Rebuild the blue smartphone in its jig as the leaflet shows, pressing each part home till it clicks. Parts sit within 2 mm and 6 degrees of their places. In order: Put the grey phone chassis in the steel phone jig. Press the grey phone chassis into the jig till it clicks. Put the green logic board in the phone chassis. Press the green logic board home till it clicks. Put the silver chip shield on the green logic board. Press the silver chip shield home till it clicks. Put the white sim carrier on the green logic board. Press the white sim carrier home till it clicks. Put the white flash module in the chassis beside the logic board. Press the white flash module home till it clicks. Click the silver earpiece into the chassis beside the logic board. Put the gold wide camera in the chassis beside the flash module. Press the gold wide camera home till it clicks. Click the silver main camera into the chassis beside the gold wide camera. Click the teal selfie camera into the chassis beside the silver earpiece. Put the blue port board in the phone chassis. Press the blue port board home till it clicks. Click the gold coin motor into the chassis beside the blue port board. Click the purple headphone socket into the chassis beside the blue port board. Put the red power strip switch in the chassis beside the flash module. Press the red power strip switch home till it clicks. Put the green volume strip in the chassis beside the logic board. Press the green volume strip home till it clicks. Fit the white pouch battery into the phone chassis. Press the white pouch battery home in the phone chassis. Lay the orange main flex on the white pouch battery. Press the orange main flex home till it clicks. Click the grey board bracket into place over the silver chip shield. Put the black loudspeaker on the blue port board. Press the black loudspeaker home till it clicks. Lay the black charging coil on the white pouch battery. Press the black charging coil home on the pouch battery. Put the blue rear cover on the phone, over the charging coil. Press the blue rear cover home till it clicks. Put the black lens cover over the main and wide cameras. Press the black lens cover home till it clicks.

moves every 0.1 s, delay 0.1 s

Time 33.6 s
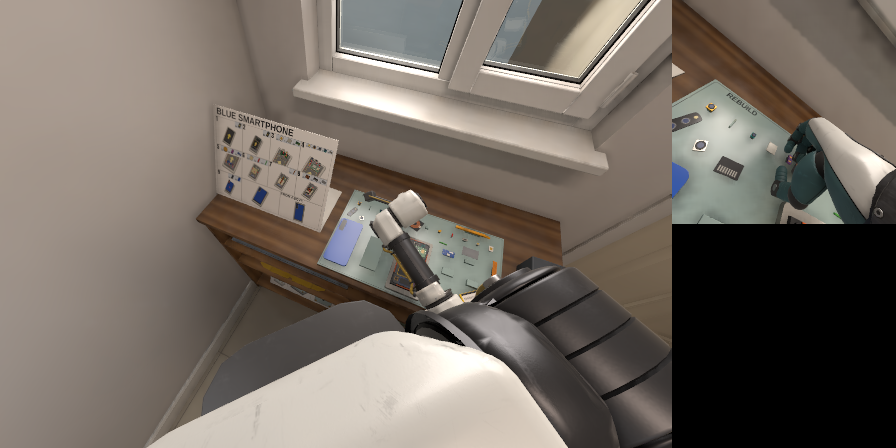C558 R550674361500600500540500592011t517528607i517566608m506544575r490540566l479539559e562634261

R496509512
R498505504
hold
hold
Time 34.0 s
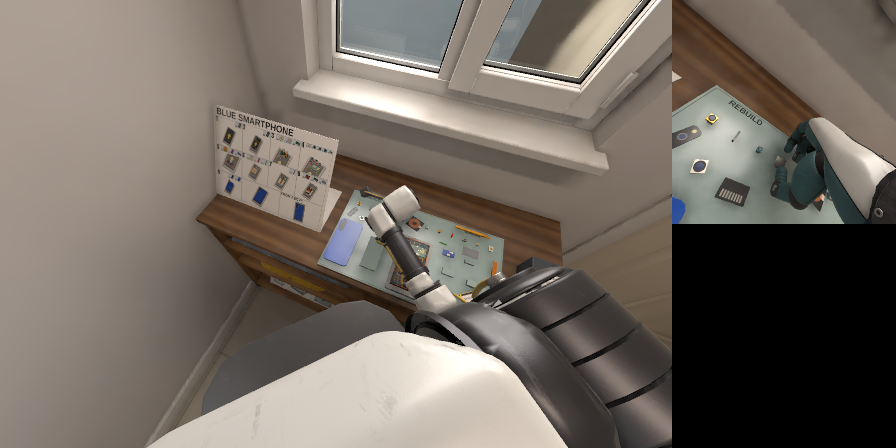C558 R549677365501600501540499592012t517528606i518566608m506544575r490540566l479539559e559634264

hold
R499499500
hold
R500500500
R500501499500501500500
R501503499
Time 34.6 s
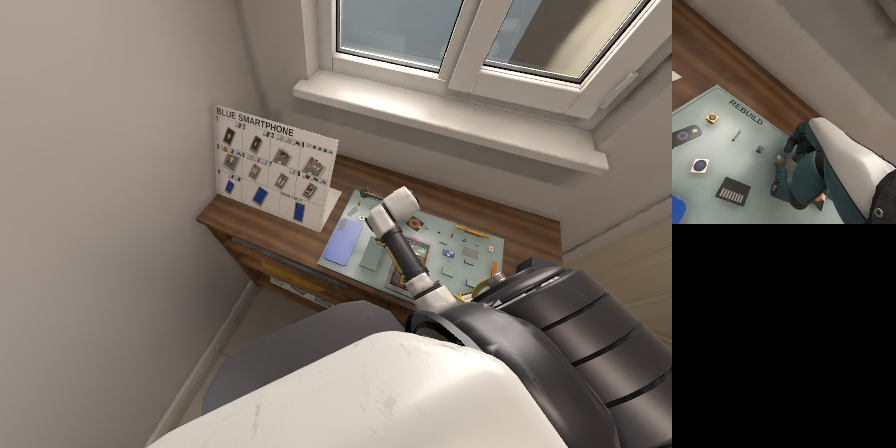C558 R549677365500600501540499591012t517528606i518566608m506544575r490540566l479539559e559634264

R500505499
R500505499
hold
hold
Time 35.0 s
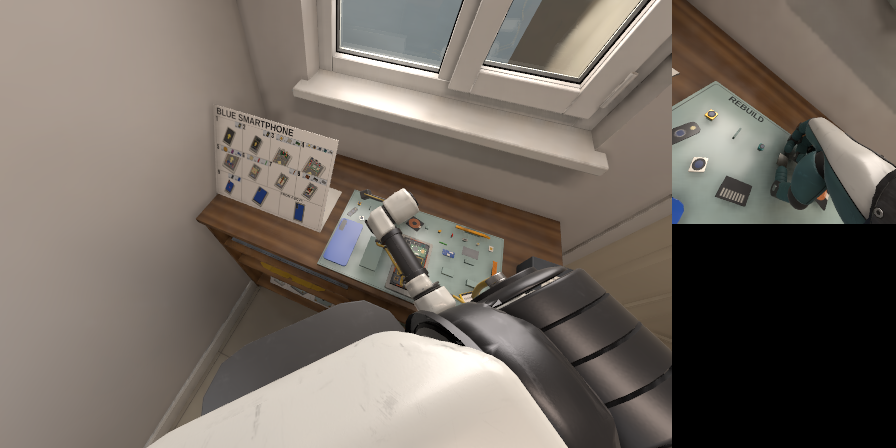C558 R549679364500600501541499591012t517528606i518566608m506544575r490540566l479539559e559634263

hold
Rt500505500i500495500
hold
hold
Ri500495500
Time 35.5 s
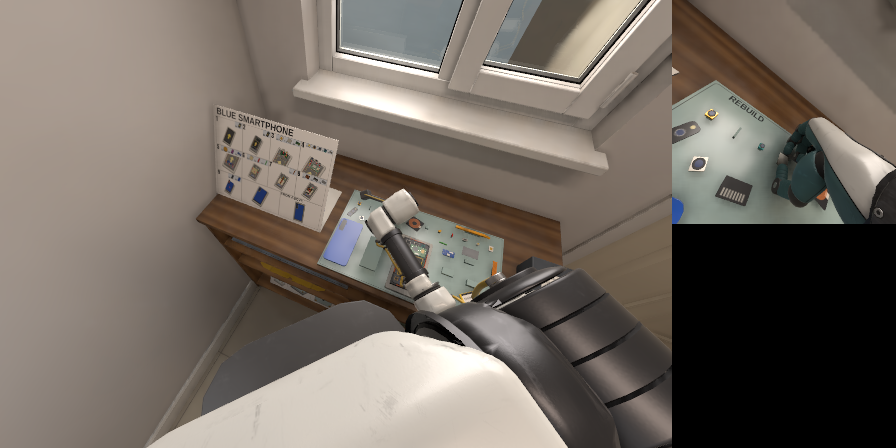C558 R549679364500600501541499591005t517532606i518562608m506544575r490540566l479539559e559634263

Rt500501500i500495500
Rt500497500i500499500
Rt500500499i500499499m500500498r500500498l500500499
Rm500500497r500500497l500500498
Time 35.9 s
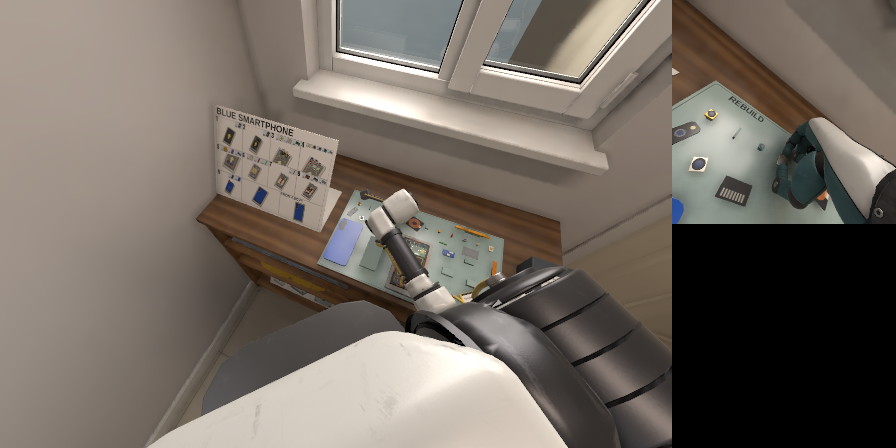C558 R549679364500600501541499591006t517531606i518560608m506544574r490540566l479539559e559634263

Rt500503499i500497499m500500497
R499497500m500500497r500500497l500500498
R499494500r500501498
R500491500m500500498
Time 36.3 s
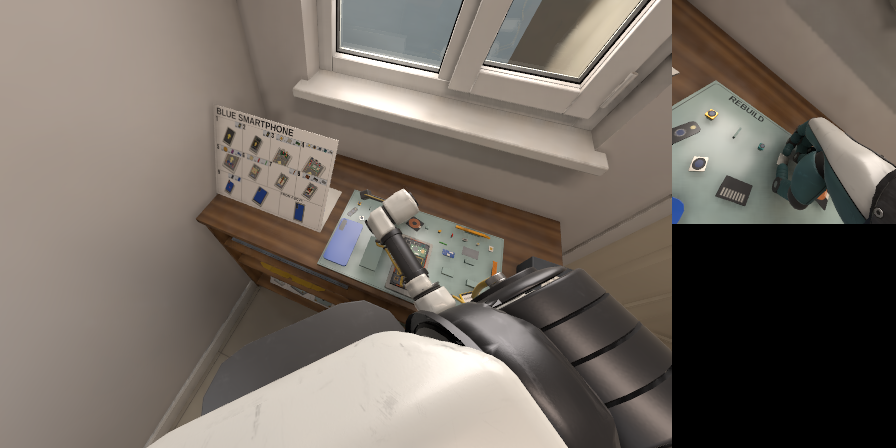C558 R549679364500600501541499591005t517532607i518560608m507544570r490541562l478539557e559634263

R500490499
R500493499t500501499
hold
hold
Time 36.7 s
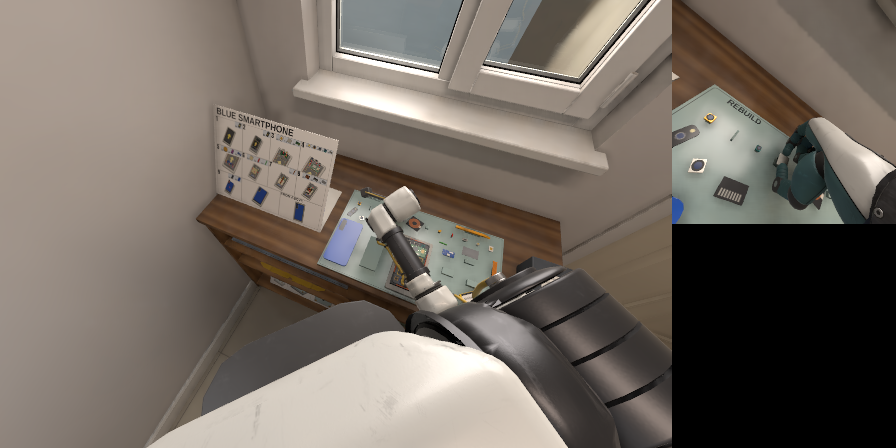C558 R549676364500600501541499591005t517532607i518560608m507544569r490541562l478539556e560634264

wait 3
R499499500
hold
hold
R499498500
hold
R499497499
R501491496
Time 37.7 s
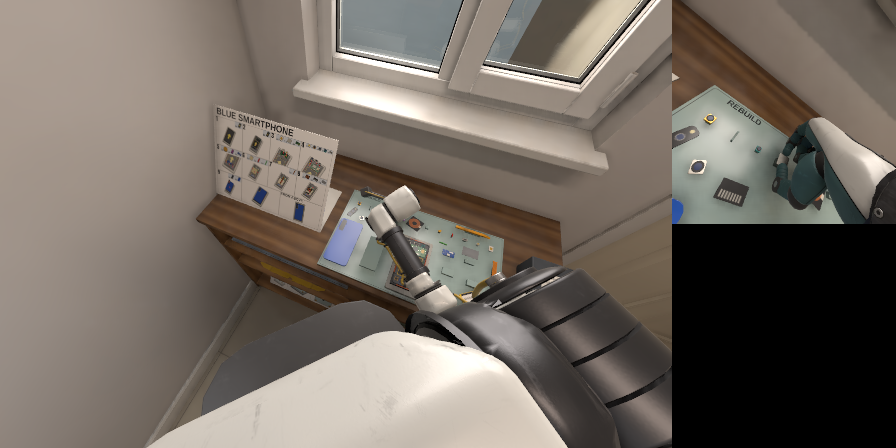C558 R549676365500600501541499591005t517532607i518560608m507544569r490541562l478539556e559634264

R503485490
R508483477
R512485464500499500500
R516490453
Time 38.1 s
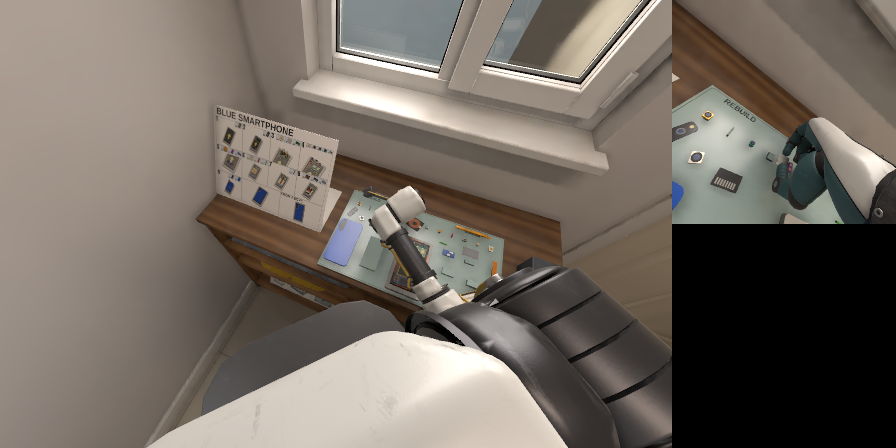C558 R552671357501600501541499591005t517532607i518560608m507544569r490541562l478539556e567633258

R517495449
R518499449500499500500
R516501452
R513504461
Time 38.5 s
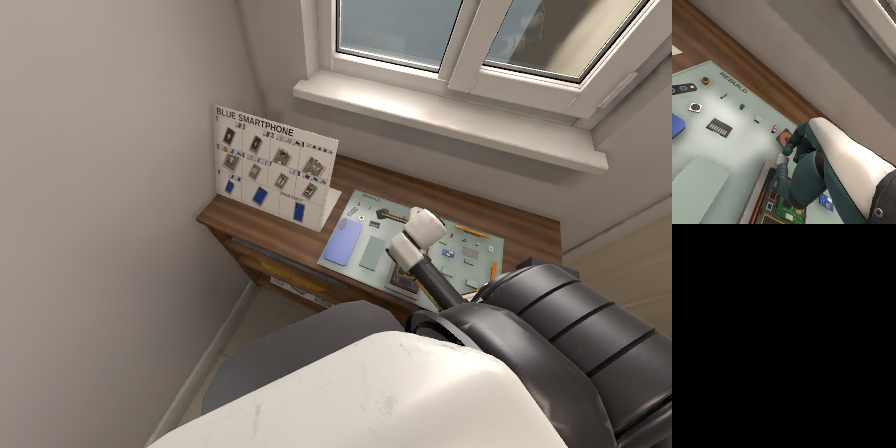C558 R559670339500600501540499592005t517532607i518560608m507544569r490541562l478539556e582625242

R509507471
R504506485
R501504494
hold
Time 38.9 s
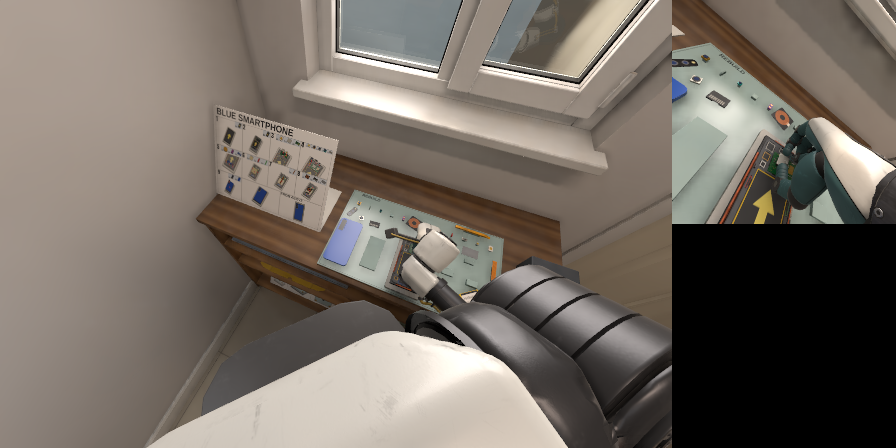C558 R561673331500600501539499592005t517532607i518560608m507544569r490541562l478539556e587620235

hold
hold
R499501500499498500500
R499502500499497500500
R499503500499497500500
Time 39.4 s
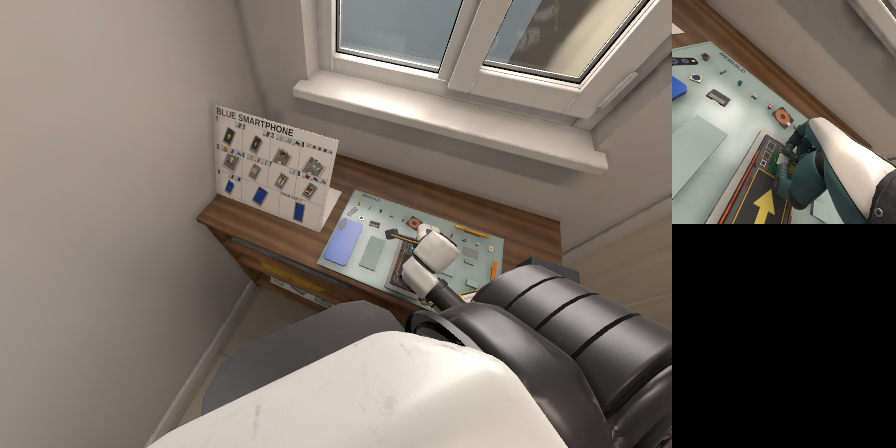C558 R562673331500600501538499592005t517532607i518560608m507544569r490541562l478539556e588620235

hold
R499501500
hold
hold
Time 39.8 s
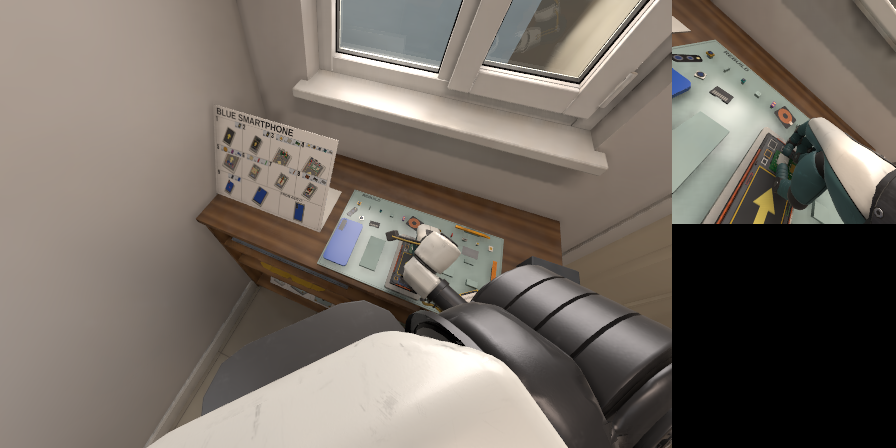C558 R562674331500600500536500593005t518532607i518560608m507544569r490541562l478539556e588620235

hold
R499500500500500500500i501498499
Rt500501500i500500501
Rt500498500i500502500
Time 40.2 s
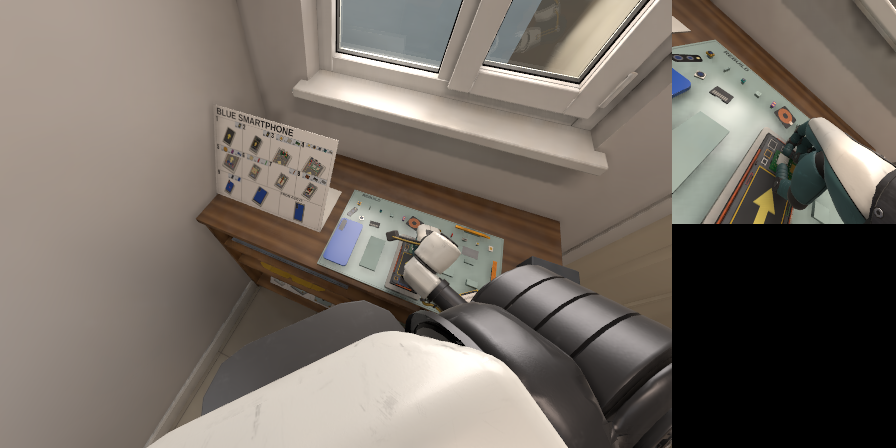C558 R562674331500600500536500593005t518532607i518560608m507544569r490541562l478539556e588620235

Rt500496500i499504500
Rt500496500
Rt500499500
R498499501i500502500m500500501r500500501l500500501
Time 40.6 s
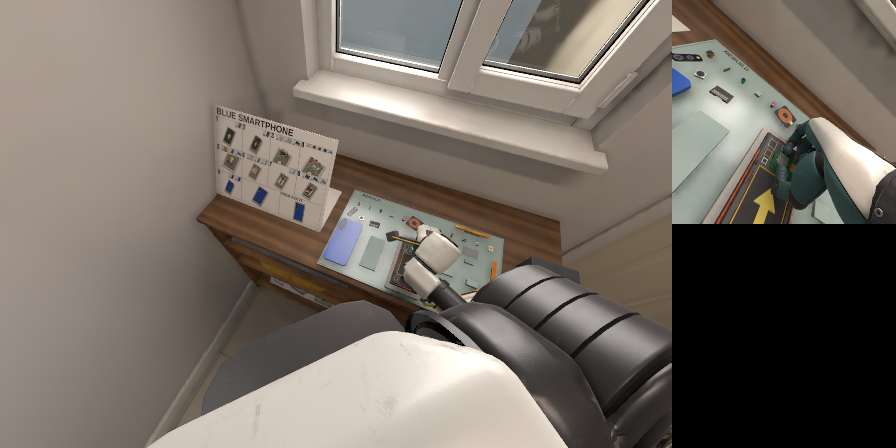C558 R562674331500600500536500593010t518528607i518563608m507544569r490541562l478539556e588620235

Rm500500502r500500502
hold
hold
R499497499m500500501l501500501
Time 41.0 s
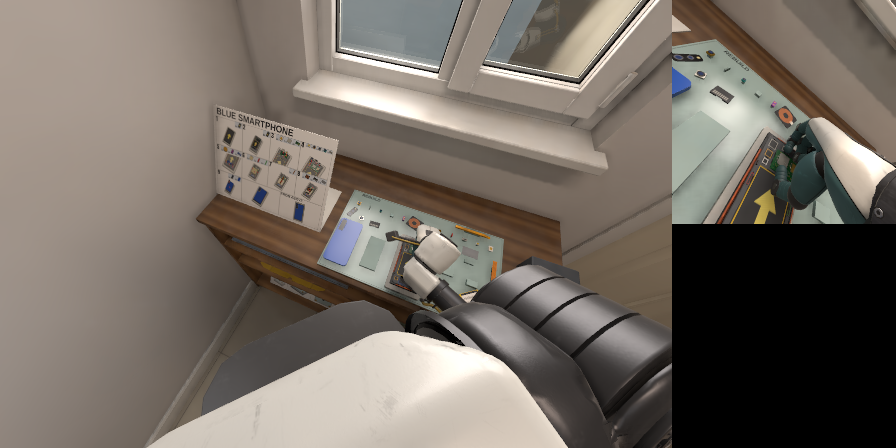C558 R562675331500600500537500593010t518529607i518565608m507544571r490541564l478539557e588620235

R499496499m500500502r500499501
R498495499l501500502
R497496498m500500502r500500502
R496496495r500500502
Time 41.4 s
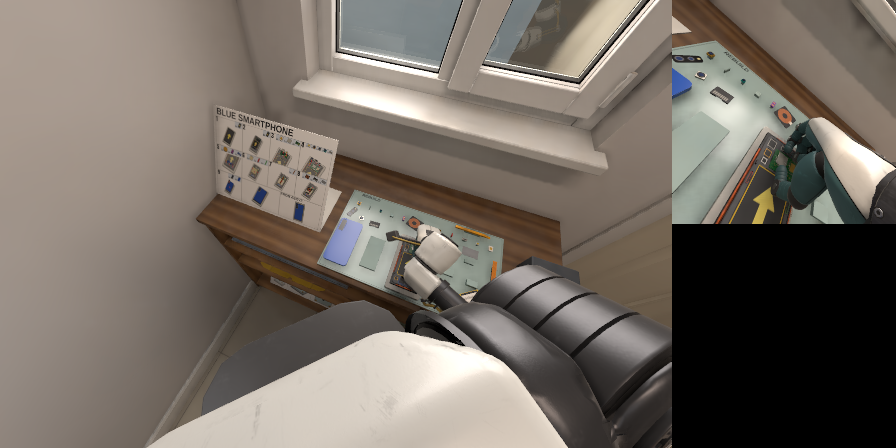C558 R561673330500600500536500593010t518529607i518565608m507544573r490540565l479539559e588619235

R496498491499500500500
R496498490
R497499493
R497499496
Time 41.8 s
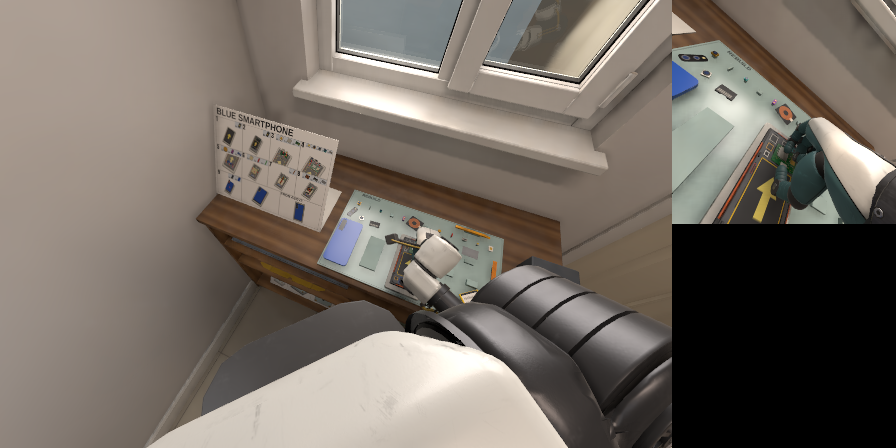C558 R560673327500600500536500593010t518529607i518565608m507544574r490540566l479539559e588619232

R498499499
hold
hold
hold
hold
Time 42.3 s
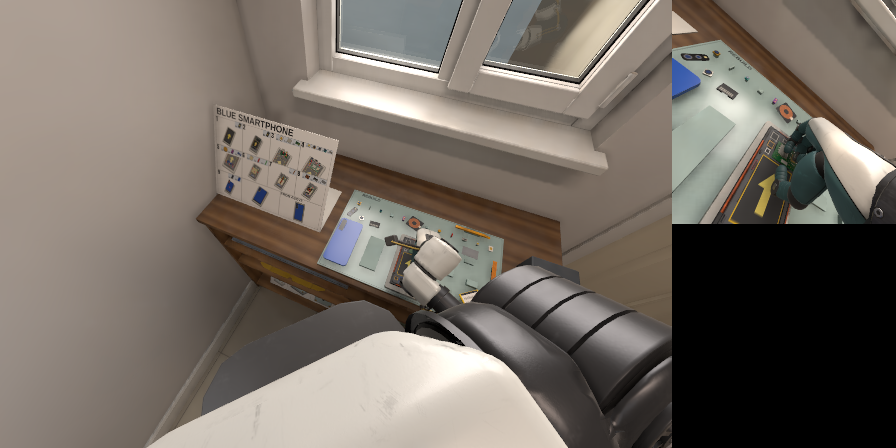C558 R560673326500600500536501593010t518529607i518565608m507544574r490540566l479539559e587619232

R498499501
hold
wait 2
R499502500
R500504500
